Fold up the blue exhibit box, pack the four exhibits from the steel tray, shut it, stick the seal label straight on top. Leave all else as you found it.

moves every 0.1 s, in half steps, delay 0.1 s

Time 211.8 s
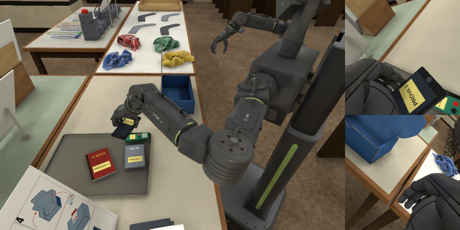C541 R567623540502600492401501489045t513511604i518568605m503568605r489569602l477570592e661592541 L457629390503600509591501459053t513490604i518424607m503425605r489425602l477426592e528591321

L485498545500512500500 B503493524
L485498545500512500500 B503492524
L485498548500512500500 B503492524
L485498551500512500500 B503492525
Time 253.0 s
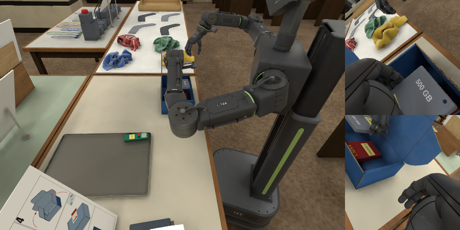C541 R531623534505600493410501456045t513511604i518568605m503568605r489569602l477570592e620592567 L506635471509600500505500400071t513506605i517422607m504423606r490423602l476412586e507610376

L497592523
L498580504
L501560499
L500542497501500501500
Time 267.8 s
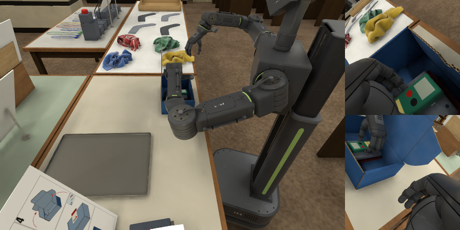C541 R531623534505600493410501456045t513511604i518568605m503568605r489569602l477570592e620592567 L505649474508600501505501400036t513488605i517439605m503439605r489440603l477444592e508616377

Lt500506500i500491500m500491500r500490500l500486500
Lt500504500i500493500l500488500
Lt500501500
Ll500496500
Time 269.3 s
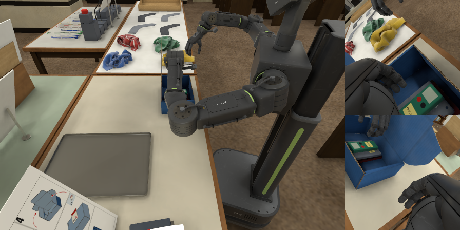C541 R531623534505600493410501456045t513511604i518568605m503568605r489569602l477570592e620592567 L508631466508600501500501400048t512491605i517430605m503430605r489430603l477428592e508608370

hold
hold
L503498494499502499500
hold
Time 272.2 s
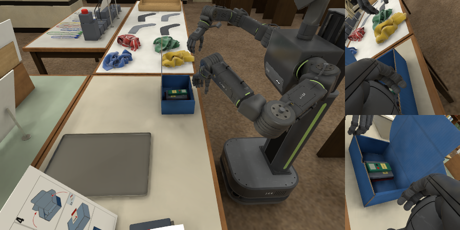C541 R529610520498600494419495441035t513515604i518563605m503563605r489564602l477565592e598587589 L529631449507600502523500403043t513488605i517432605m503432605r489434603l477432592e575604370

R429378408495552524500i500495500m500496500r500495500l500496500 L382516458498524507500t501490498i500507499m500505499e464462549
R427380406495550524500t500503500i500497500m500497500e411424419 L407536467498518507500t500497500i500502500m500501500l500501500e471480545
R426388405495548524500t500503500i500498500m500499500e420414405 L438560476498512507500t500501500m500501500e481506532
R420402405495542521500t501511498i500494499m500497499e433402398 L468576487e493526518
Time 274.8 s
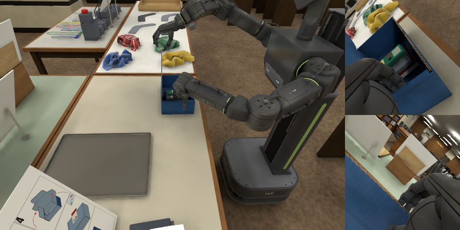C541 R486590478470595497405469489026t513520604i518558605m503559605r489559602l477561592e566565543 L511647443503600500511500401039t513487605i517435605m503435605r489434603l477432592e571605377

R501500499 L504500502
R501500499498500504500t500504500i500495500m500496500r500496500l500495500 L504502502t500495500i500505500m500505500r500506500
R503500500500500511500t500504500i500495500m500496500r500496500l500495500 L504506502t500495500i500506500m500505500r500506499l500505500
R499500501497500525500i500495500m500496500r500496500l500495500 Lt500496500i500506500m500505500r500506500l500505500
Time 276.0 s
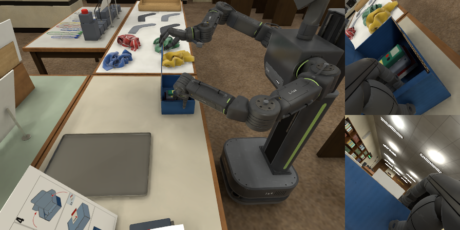C541 R488590478420560491441420493007t513526604i518548606m503543605r489544602l477550592e566575554 L512648443503600500511500401007t513472605i518452606m503451606r489449602l476450592e571606377

R530518499496500534500t502521493i499486496m500498498e494536508 Lt501488496i499509497m501504498r500502499l501502499
R530522499497500523500t503531486i498479491m501496496r501495498 Lt502476489i499516494m501507496r500504499l501503499
R530526499497500514500t504532485i498477490m501495497r501495497 Lt504469483i498521491m501510495r501505498
R527532499t504531485m501495497r501494497l500497499 Lm500509496
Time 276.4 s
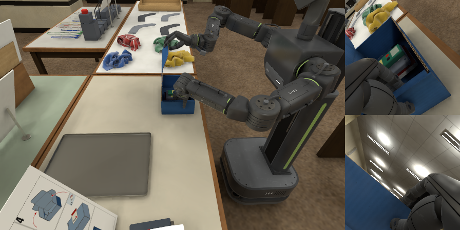C541 R493592478414550489451413494000t513530604i518543605m504542603r489541602l477547592e566580555 L512648443503600500511500401004t513469604i520454606m504452605r489450602l477450592e571606377

R524534499501502501500i498484493 Lm500509496
R517528500t505527486m500494497l500498500 Lr500503499
R508520500i498484492r502492496
Rt505524488m500492496r503491496
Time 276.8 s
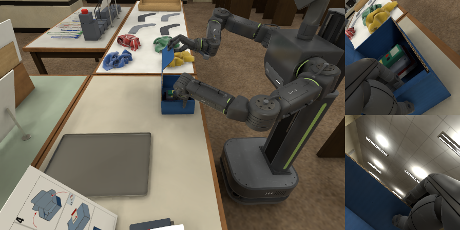C541 R496595478413549490452413494000t512534603i517544605m504544604r488543603l476546592e566582556 L512648443503600500510500401004t513469604i519454606m503452605r490450602l477450592e571606377

hold
Rr503490495l499498500
hold
hold
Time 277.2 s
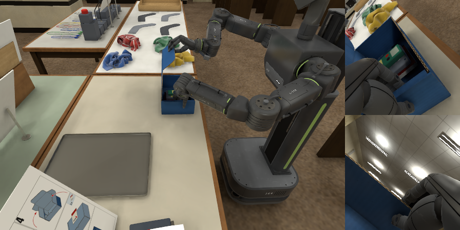C541 R496595478413549490452413494000t513533603i519543605m505543604r490542603l476544592e566582556 L512648443503600500510500401004t513469604i519454606m503452605r490450602l477450592e571606377

Rm499492496r501492495l501498499
hold
R497512497499500499500
R500522497498500504500
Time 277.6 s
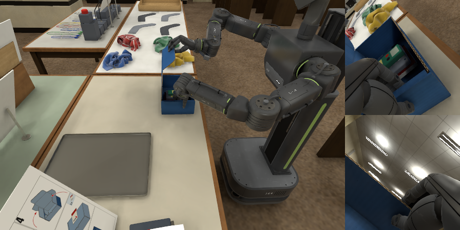C541 R496596478413549490452413494000t513533603i519543605m505543604r489542602l476544591e566582556 L512648443503600500510500401004t513469604i519454606m503452605r490450602l477450592e571606377

R502532496498500507500
R503538497498500507500e492522491
R502540496498500504500
R500540497
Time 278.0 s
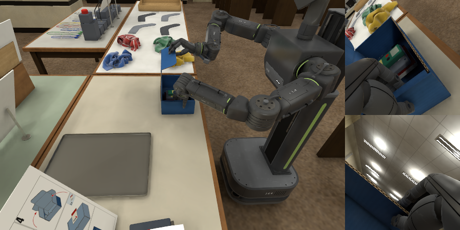C541 R497600478411545489455411495000t513532604i519542605m505543603r489541601l477543591e565585556 L512648443503600500510500401004t513469604i519454606m503452605r490450602l477450592e571606377

R499534496t505526486i498486493r502494497
Lt505470484m501508497l501504499
hold
hold
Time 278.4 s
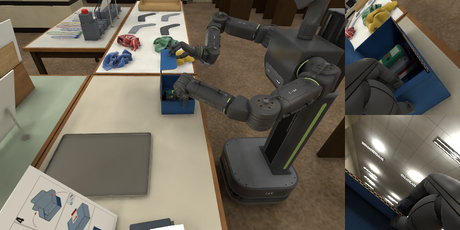C541 R497602478410543489457410495000t513532603i516543605m505545604r491543602l477543591e564587556 L512648443503600500510500401004t513469604i519454606m504452605r490450602l477450592e571606377

R497516497t505525487i500484492m499490495r500493496
hold
R499514496t504520491i500488495m499491496r500495497
R505512487502502487500t501507498i499496499m499497499r501498499
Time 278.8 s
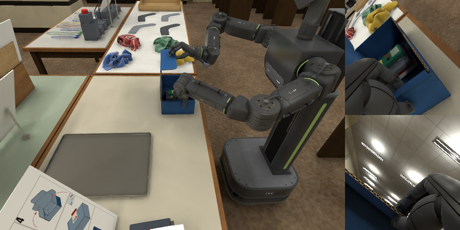C541 R497602478410543489458410495000t513532603i517544605m506545604r490543601l477543591e564587556 L512648443503600500510500401004t513469604i519454606m504452605r490450602l477450592e571606377

R512512480502502479500t500499500i499500500m499500500r501500500l500501500
R515518481503500472500i499501500m500501500r500501500l500502500
R514522486504500466500t501499500i499500499m501501499r501501500l500503500
R511528495504500466500t501499500i499500499m501500499r501501499l500503500e501486499
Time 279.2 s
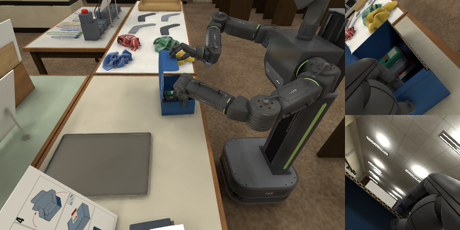C541 R499604476416553490448415494009t512528604i516549606m505550605r490547603l477544591e564586555 L512648443503600500511500401004t514470604i519454606m504453605r490452601l477453592e571606377

R510532499504500466500t501497500i500504499m501503499r500505499l499507500e503482500
R506538497504500469500t500492499i501510498m500508499r500510499l499511501e500490497
R500540497503500472500t500493499i501511498m498508500r499511499l500513501
R490538498503500477500t500494499i502508498m498506500
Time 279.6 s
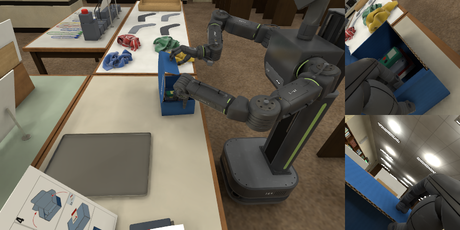C541 R500610475425566491435424493027t513520604i516559605m506561605r490557602l476555592e564584555 L512648443503600500511500401004t514470604i519454606m504453605r490452601l477453592e571606377

R479534501503500483500t500499500i502504499r499503500l501506500
R469532502502500487500t500502501i501499501m498499500
R466528502i500496501m498496500r500499501l500501500
R473522501i500496501m498495500
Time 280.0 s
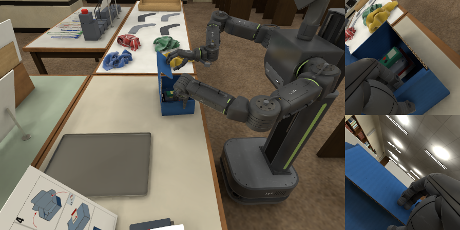C541 R496615475430571491429430492030t513520605i517561605m503563605r490560602l477561592e564585553 L512648443503600500511500401004t514470604i519454606m504453605r490452601l477453592e571606377

R490510501t500501500m499495500
R521486502i500497500m500497500 Li497520491l502502499
R551462504i500497500m501498500e511472512
R575434503502500493500i500497500e519450520
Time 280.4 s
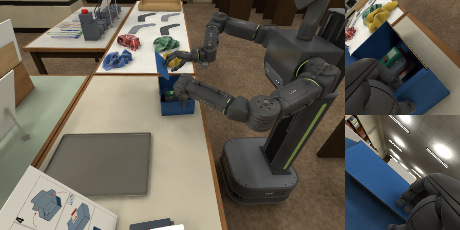C541 R498614475431571491429430492027t513520605i518559605m502560605r490559602l477561592e564585554 L512648443503600500511500401004t514470604i519454606m504453605r490452601l478453591e571606377

R583422503502500484500e525428515 Ll501500500
R566436503i500499500m501499500e522438512
Ri500501500
hold
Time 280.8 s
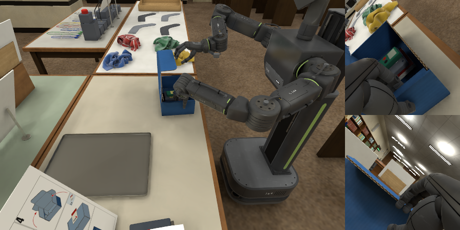C541 R509604476435575491425434491025t513520605i518557605m504559605r490559602l477561592e567575556 L512648443503600500511500401004t514470604i518454606m504453605r490452601l479452591e571606377

R504494502 Ll499500500
hold
R503498500501500499500
hold
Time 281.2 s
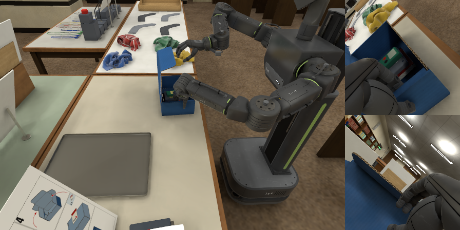C541 R509603476436576492424435491026t513520605i518559605m504559605r490559602l477561592e568575556 L512648443503600500511500401004t514470604i518454606m504453605r490452601l478452591e571606377

hold
hold
R500500552488488481500 Lt501483494i499510496m500503499r500501500
R499502600475476465500e582522624 L501498501t500501500i500501500m500501500r500501500
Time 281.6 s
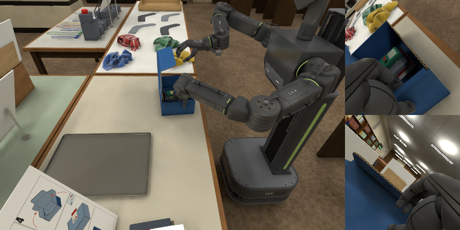C541 R509603477437577491423437490026t513520605i518559605m504559605r490559602l477561592e569575558 L512648443503600501511500401004t514470604i519454606m504453605r490452601l478452591e571606377

R497504641463466450500e618532656 Li500499500m500499500r500499500l500499500
R492506654459464445500e623530634 Lt500501500i500498500m500498500r500498500l500498500
R467512648455470444500 Lt500501500i500498500m500497500r500497500l500497500
R436518636453478445500 L501492499t500501499i500497500m500497500r500496500l500496500
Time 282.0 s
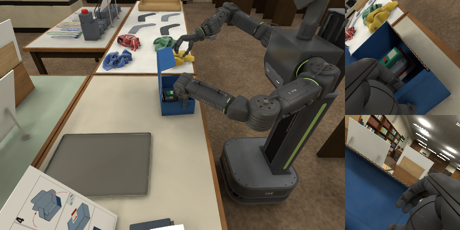C541 R508606499467588466409460485026t513520605i518559605m504559605r490559602l477561592e586579580 L512648443503600500511500401010t514474605i519452606m504451605r490450602l478450591e571606377

R407526622455488447500 L501460499t500506499i500489500m500492500r500492500l500491500
R388532612459496451500 L502428496501496499500t499509499i499488499m500491500r500491500l499490500
R382538605462500451500 L503410480504482490500t499506500i499492499
R387540594466500453500 L507412461510462482500t499502500m499497500r500497501
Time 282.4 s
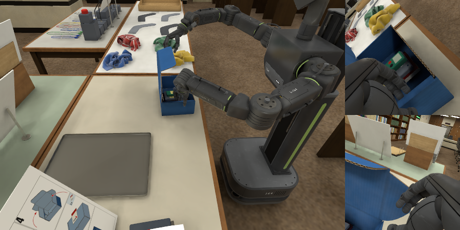C541 R492611517495583445402486487026t513520605i518559605m504559605r490559602l477561592e584584579 L512640443504600501513500401026t513481604i518441606m504442605r490442602l477440592e571602376

R422530563474500467500 L510432444515446475500e528472451
L510448435516438471500
R490506507494500494500 L511460431518434469500
L510464432518432469500
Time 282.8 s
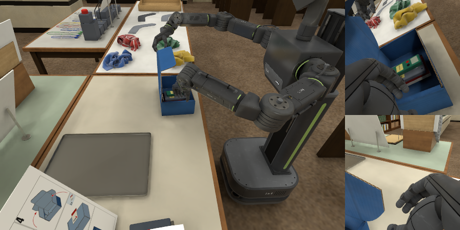C541 R482615525508576436401499487026t513520605i518559605m504559605r490559602l477561592e575590572 L513630434517598513544504410026t513480604i518441605m503442605r490441602l477439591e577598367

L504466435519430471500
L497468439519430474500
L487470443522430476500
L479470449523430481500e538488467
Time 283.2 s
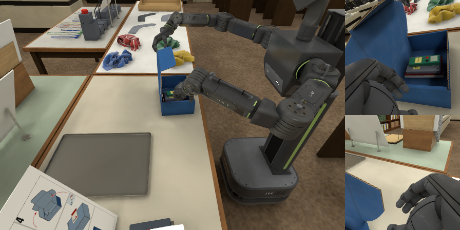C541 R482615525508576436401499487026t513520605i518559605m504559605r490559602l477561592e575590572 L513625424523592531576503435026t513480604i518441605m503442605r490441602l477439591e585597359

L470470454523430484500e532486472
L461470459524428488500e525484479
L454472466524428491500
L448472469524428493500
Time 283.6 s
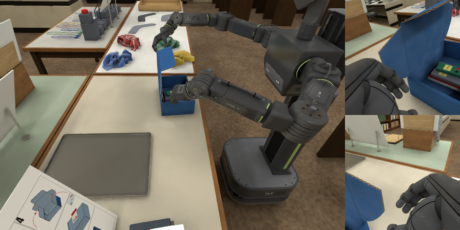C541 R482615525508576436401499487026t513520605i518559605m504559605r490559602l477561592e575589572 L507620418514585551595502470026t513480604i518441605m503442605r490441602l477439591e590595355

L447470470524428493500
L450472473523430495500
L464478482517450498500
L480488491510472499500
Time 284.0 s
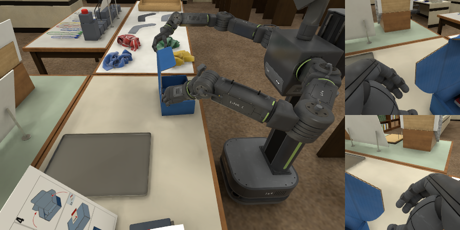C541 R482615525508576436401499487026t513520605i518559605m504559605r490559602l477561592e575589572 L498615414495578563600500507026t513480604i518441605m503442605r490441602l477439591e591593354

hold
hold
hold
hold
B503500500
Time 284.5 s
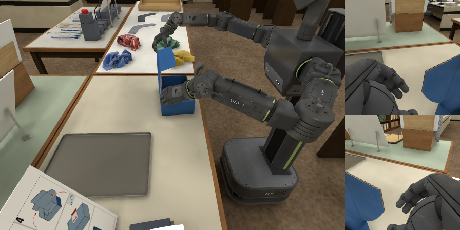C541 R482615525508576436401500487026t513520605i518559605m504559605r490559602l477561592e575589572 L497615413492576564599500512026t513480604i518441605m503442605r490441602l477439591e591593354

B512500500
B520500500
B521500500
B513500500
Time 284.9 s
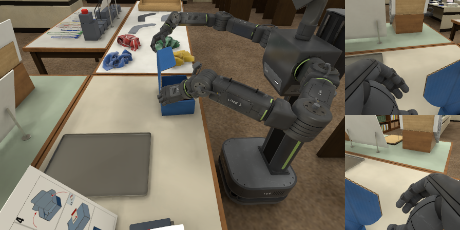C541 R477615525508576436401499488026t513520605i518559605m504559605r490559602l477561592e568589571 L491615413492577564599500512026t513480604i518441605m503442605r490441602l477439591e584593354

hold
R514488500
hold
hold
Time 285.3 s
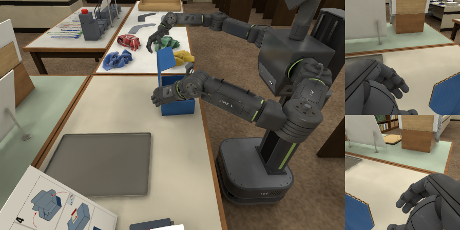C541 R475614525507576436401499488026t513520605i518559605m504559605r490559602l477561592e568589572 L490614413492577564599501512026t513480604i518441605m503442605r490441602l477439591e583592354

hold
hold
hold
hold
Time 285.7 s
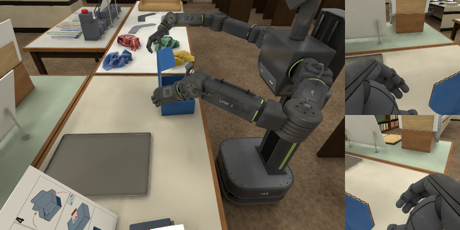C541 R474615525508576436401500487026t513520605i518559605m504559605r490559602l477561592e568589571 L489615413492577564599500512026t513480604i518441605m503442605r490441602l477439591e583593354

hold
hold
R508500470500502500500 L495500521
R513498444 L489500541500502500500
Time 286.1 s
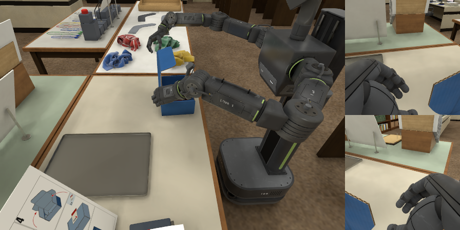C541 R475615525508576436401500488026t513520605i518559605m504559605r490559602l477561592e568589571 L489615413492577564599500512026t513480604i518441605m503442605r490441602l477439591e583593354

R517498423 L487500556
R515498423 L490502559
R511498442 L493500559
L497500555
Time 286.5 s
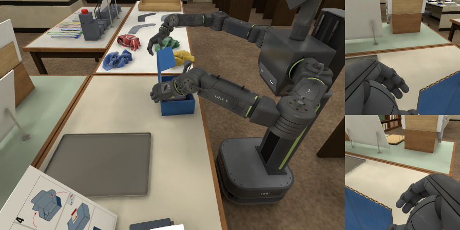C541 R477615514507577436401500489026t513520605i518559605m504559605r490559602l477561592e567588570 L487615422493577564599500511026t513480604i518441605m503442605r490441602l477439591e578592358

L499498540
hold
L503498509
hold
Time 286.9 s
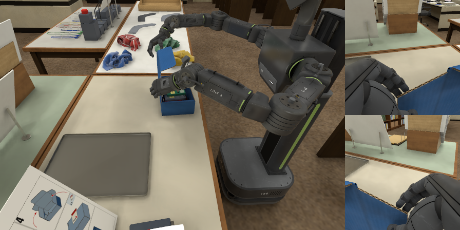C541 R477615511507576436401499488026t513520605i518559605m504559605r490559602l477561592e567588570 L486615428493577564599500511026t513480604i518441605m503442605r490441602l477439591e576592360

hold
hold
R504500502500502500500t500505500i500494500m499496500r500495500l500495500 Lt500496500i500505500m500505500r500506500l500505500
R507500502
R507498502501508499500t500505500i500494500m500496500r500494500l500495500 L503498500500496500500t500496500i500506500m500505500r500506500l500505500
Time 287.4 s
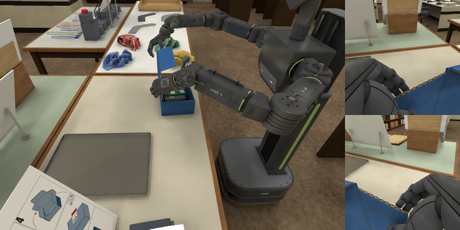C541 R477615511507576436401500489018t513524605i518554606m503555605r490555602l477556592e567588571 L487615428493577564599500511019t513477604i518445605m503446605r490446603l477443592e576592360

R506498500500514500500t500505500i500494500m500495500r500494500l500495500 L504498502500488500500t500496500i500506500m500505500r500506500l500505500
R508496500500530500500t500504500i500494500r500494500l500495500e517468512 L508500500500470500500i500506500m500505500r500506500l500505500
R513498499500546500500t500505500i500494500m500495500r500494500l500495500 L513500502499454499500t500497500i500506500m500505500r500506500l500505500
R517498500500558500500t500505500i500494500m500495500r500494500l500495500 L516498502500442500500t500497501i500506500m500506500r500506499l500505500e500476503
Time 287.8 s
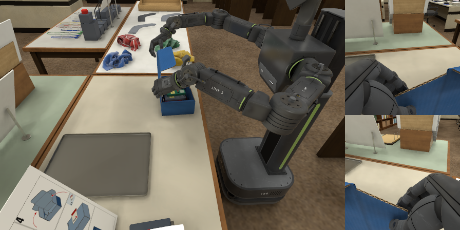C541 R478615511498577436400500503009t513528605i518548606m503551605r490549603l477551592e570584573 L487615428485577562597499524010t513474604i518451606m503451605r490452603l477448592e576591360

R521498499500564500500t500505500i500494500m500495500r500494500l500495500 L518498505500436500500t500496500i500506500m500506500r500506499l500505500e491480511
R521498499500566500500t500505500m500495500r500495500l500495500 L518498505499434501500t500495500i500506500m500506500r500501499l500505500
R521498496500566500500t500502499m500499500r500499499l500494500 L520498506499434501500t500494500l500505500
R523498495499560501500t501514495i499493497m500498499r500496498l500495500 L522498509499438501500t500492498i499505498m500502499r500502499l500507500
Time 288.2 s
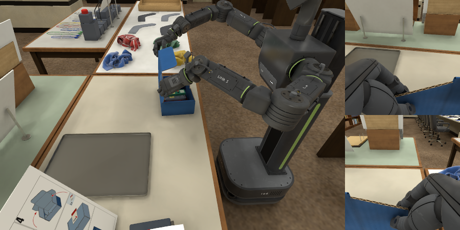C541 R481615512474577442409500542002t512530605i518543606m503548606r489546603l477544592e574574573 L489615428462577551580500560002t512471605i518459605m503455607r489453602l477455592e575588362

R524498493499552501500t503525488i499487494m501495497r501494497 L524498510501446501500t502481492i499509496m501506496e472478535
R529498489499540501500t505532483i499484492m501491495r501493497 L528500515501460501500t505471485i499513493m501510494r501505498e478476529
R533498488500530500500i499485492r502492496 L529498519500470500500t506469483i499513492m501510493r501505498e481470529
R534498484500522500500t507530484i500484492m500490495r502491496l500499500 L532498522500480500500t506468483i499515492m501512493r501506498e484468529
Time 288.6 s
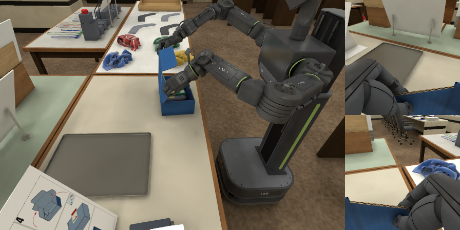C541 R484616511462577449420500559000t511534604i517542605m504547605r489547603l477542592e573572572 L492616429451576542566500576000t511468604i517460605m503455606r489453602l477460592e572584366

R536498480500516500500 L532498528500484500500t506470485i499516492e485462531
R535498475499512499500i498482491 L529498530500488500500m502513494e487464529
R532498472499510499500r501493497 L526498533t505472485i498519490e487466529
R526498469 L522500532e487474529
